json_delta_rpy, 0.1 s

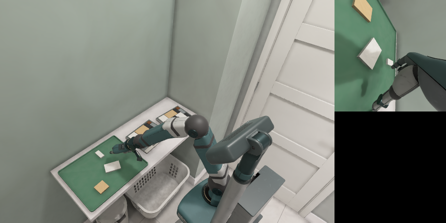R 590 236 64, 44 -26 -86, 51 86 1, 67, tips 15 -9 124, 15 103 124, 7 43 74. Base. Camera -173 604 1109, 55 -52 -65, -64 -76 7

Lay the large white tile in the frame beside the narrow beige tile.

{"arm": {"position": {"x": -7.1, "y": 17.4, "z": -5.0}, "rotation": {"roll": -1.2, "pitch": -1.3, "yaw": 3.5}, "grip": 0.71}}
